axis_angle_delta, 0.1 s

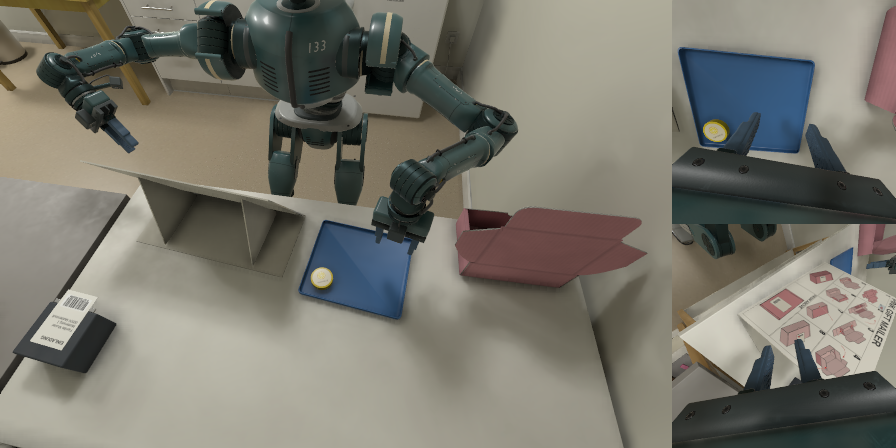R 332 -392 179, 31 64 -70, 11 71 69, 30. L 469 300 117, -1 0 -100, 22 97 0, 64. Base. Camera 843 241 738, -54 -11 -83, -18 98 -1

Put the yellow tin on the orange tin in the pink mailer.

right position: 0.0 0.0 0.0; rotation: 0.82 -0.44 0.36 0.1
left position: 5.0 -2.0 0.0; rotation: -0.01 -0.05 -1.00 13.5
base: 0.0 0.0 0.0
